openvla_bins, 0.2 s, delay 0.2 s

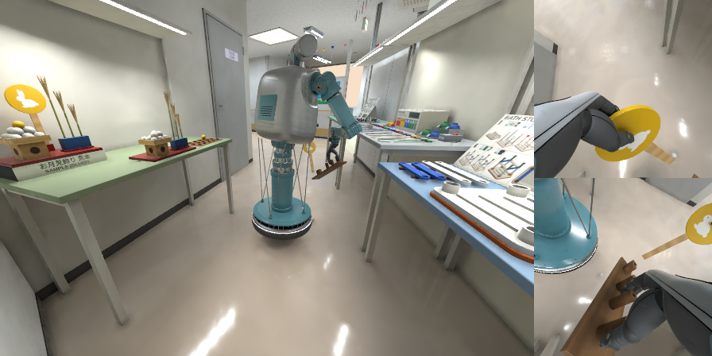R 515 -130 1477, 32 94 -10, -36 22 91, 75, tips 15 1 125, 21 92 126, 4 91 126. L 396 -309 1818, 14 98 -16, 13 -18 -98, 3, tips 15 -38 124, 22 -56 125, 4 -56 125. Base. Camera 1036, -1 -93 -37

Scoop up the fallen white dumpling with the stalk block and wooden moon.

125 146 124 117 129 123 161 128 128 128 128 128 128 128 128 128 113 162 128 120 107 124 0 128 128 128 128 128 128 128 128 128 128 128 128
